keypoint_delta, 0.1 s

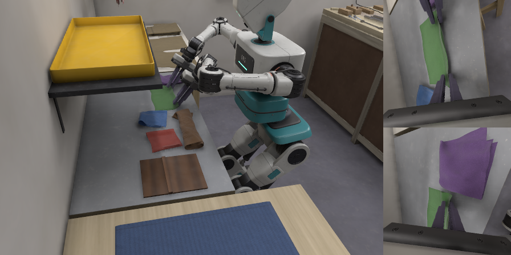R -106 734 1480, -52 81 -26, 81 57 17, 12. L -63 735 1301, -58 82 -1, 80 57 17, 12. Base. Camera 756, 1 56 83, 100 -1 0

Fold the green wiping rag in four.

R498498500498498497505504499 L497499500504503501497497499 B500500500
